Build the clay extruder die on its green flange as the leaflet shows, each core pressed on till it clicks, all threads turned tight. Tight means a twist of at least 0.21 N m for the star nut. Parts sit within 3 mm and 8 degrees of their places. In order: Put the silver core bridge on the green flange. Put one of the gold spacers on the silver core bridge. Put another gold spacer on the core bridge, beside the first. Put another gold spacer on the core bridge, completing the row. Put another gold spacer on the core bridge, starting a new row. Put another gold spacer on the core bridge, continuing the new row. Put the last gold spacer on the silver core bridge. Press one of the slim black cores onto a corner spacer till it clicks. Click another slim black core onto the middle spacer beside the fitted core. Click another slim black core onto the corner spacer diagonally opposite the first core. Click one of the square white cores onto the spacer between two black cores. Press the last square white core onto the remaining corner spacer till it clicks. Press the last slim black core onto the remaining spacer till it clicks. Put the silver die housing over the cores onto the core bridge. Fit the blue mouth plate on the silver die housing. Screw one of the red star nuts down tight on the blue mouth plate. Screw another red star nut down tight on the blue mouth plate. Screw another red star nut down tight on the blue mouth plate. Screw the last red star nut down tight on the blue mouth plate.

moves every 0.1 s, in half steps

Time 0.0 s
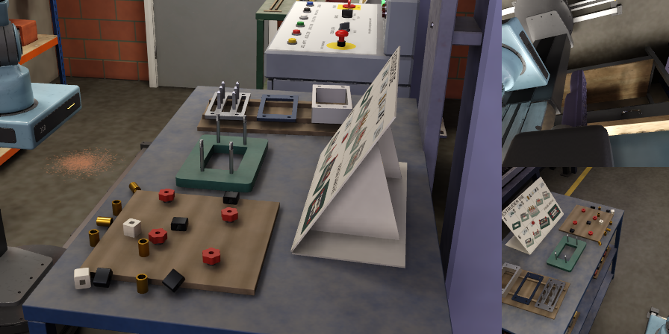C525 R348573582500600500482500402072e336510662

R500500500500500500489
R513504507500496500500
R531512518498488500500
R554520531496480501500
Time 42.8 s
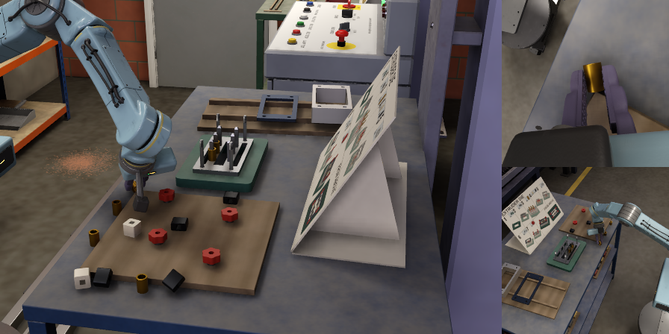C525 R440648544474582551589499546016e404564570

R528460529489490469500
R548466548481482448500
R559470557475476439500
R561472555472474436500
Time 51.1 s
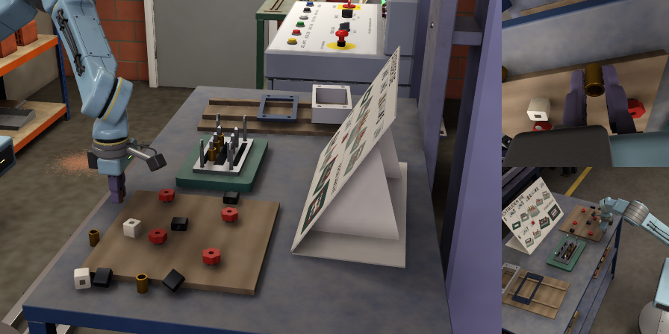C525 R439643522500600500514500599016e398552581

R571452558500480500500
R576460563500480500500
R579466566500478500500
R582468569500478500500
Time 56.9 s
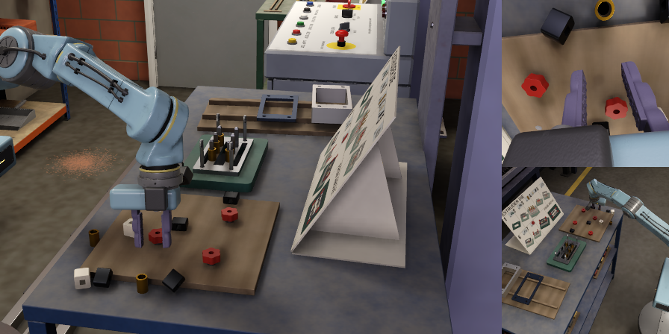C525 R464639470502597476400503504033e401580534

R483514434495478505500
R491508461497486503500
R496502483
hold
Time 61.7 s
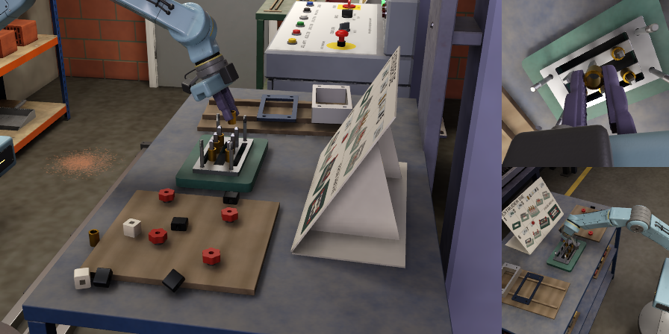C525 R492624576542588479456500410016e394549593

R504528511
hold
hold
hold
hold
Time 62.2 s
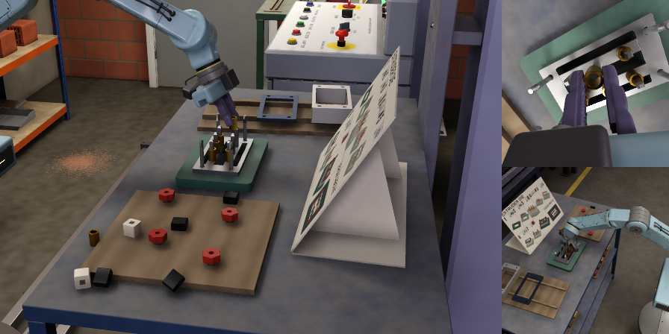C525 R492626576543588480457500410016e395550594

R499510498
R499522498498500501500
R500528498
R500530500
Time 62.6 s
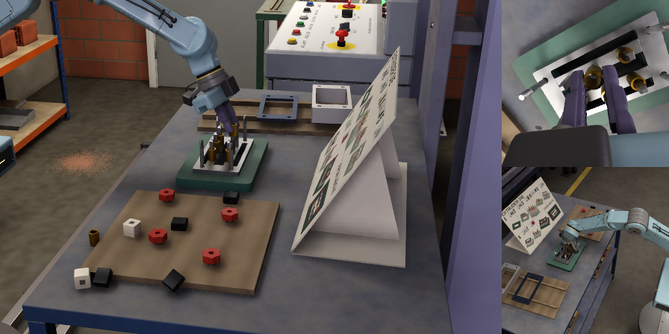C525 R492631576542588479457499410016e396552594

R500536500
R500544500
R500542500
R500534500
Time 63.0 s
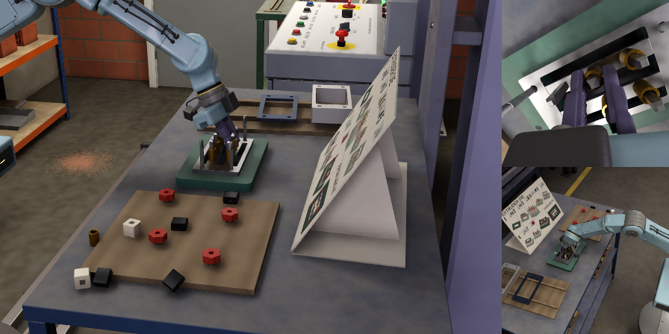C525 R492639576542588479457499410016e398556595

R500518500
hold
R500502500
hold
R500502500500500500510
R500502500500500500507
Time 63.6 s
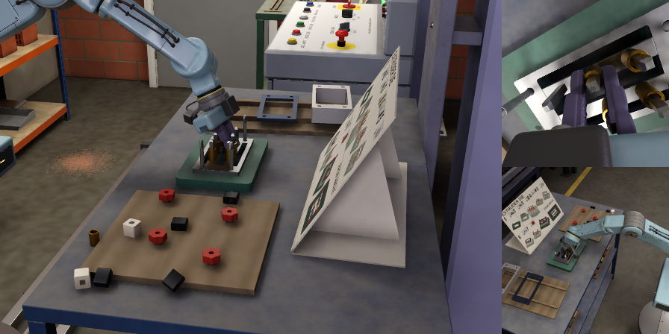C525 R492641576542588479457499410016e399557595

R500500500
hold
hold
R501498502
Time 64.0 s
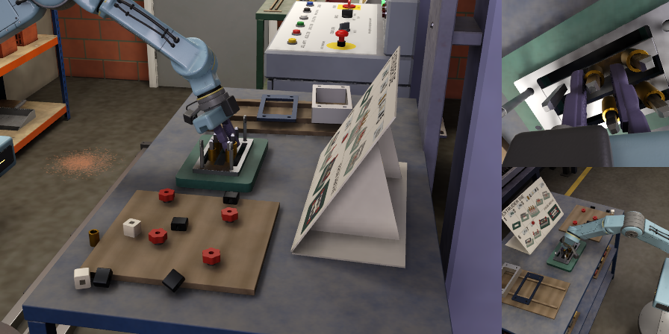C525 R492641576542588479457499410023e399557595

R501492502
R500476502
R500454500
R497432495
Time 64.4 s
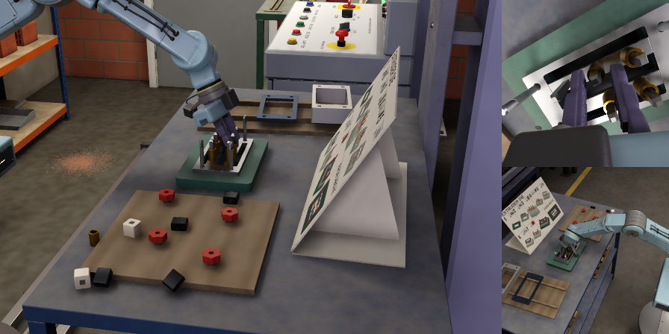C525 R492636576542588479457499410023e397555595

R489422485501498502500
R470438460501496504500
R452466435502494509500
R443494421502494511500
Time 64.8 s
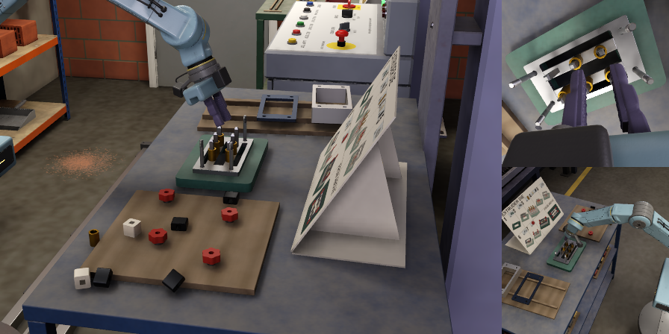C525 R486623569540590481460499408023e391545588

R438514416504492511500
R438524416504492511500
R438524414504492511500
R436524415504492511500
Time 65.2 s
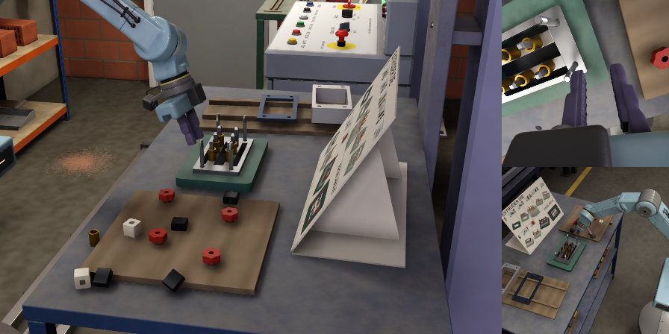C525 R472627550533593486465498406023e386539575

R438524416502492511500
R438524416502492511500
R436524415504492511510
R436524413504492511500
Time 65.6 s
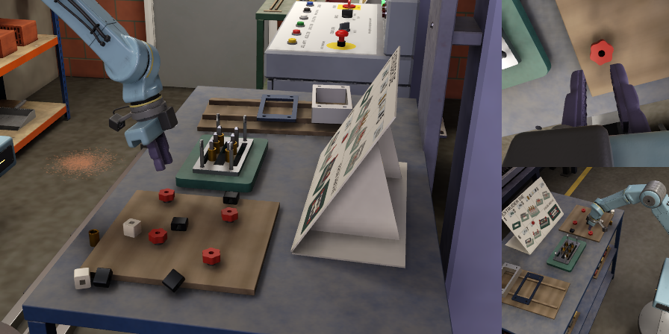C525 R458632532527596489471497404026e382536561

R438524416504492509500
R437524417504492509500
R436524415504492511500
R439524418504492511500
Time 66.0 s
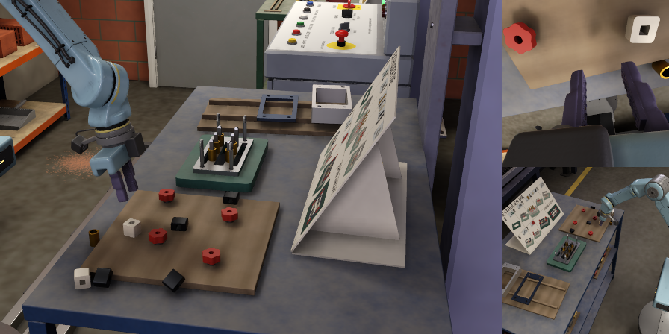C525 R444637513520598494477498403033e377537546

R443522421504492509500
R453518436504494507500
R467512455503496505500
R483506477
